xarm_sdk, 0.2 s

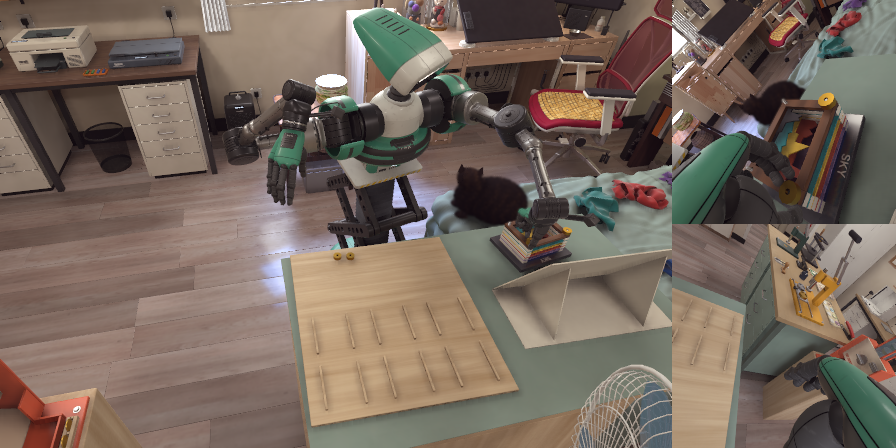R 327 -449 309, 0 0 -100, 76 -65 0, 96, tips 15 -12 123, 21 106 124, 4 106 125, -13 107 122, -28 104 102. L 581 159 101, 0 1 -100, 73 -68 0, 28, tips 15 -25 124, 24 -68 125, 6 -69 125, -10 -40 66, -22 -39 59. Base. Camera 1133 -711 925, -68 32 -66, 42 91 0
right.set_servo_cartesian([326.6, -449.1, 309.0, -179.9, -0.1, 49.5])
right.set_gripper_position(850)
right.move_thumb(15.0, -12.1, 123.1)
right.move_index(21.1, 105.7, 124.2)
right.move_middle(4.0, 106.3, 125.3)
right.move_ring(-12.5, 106.7, 121.6)
right.move_little(-28.1, 104.4, 102.2)
left.set_servo_cartesian([581.0, 158.9, 101.3, -179.8, -0.4, 47.3])
left.set_gripper_position(251)
left.move_thumb(14.7, -25.2, 124.3)
left.move_index(24.2, -68.3, 125.2)
left.move_middle(5.9, -69.0, 125.1)
left.move_ring(-10.1, -40.2, 65.8)
left.move_little(-21.6, -39.0, 59.2)
base.move(0.0, 0.0, 0.0)

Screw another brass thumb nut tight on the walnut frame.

right.set_servo_cartesian([326.9, -449.2, 308.8, -179.9, -0.1, 49.4])
right.move_thumb(14.9, -12.0, 123.1)
left.set_servo_cartesian([581.4, 159.0, 101.2, -179.8, -0.3, 47.1])
left.set_gripper_position(178)
left.move_thumb(14.7, -30.2, 124.3)
left.move_index(23.2, -63.3, 125.2)
left.move_middle(5.9, -64.0, 125.1)
left.move_ring(-10.1, -40.2, 65.9)
left.move_little(-20.9, -38.8, 58.6)
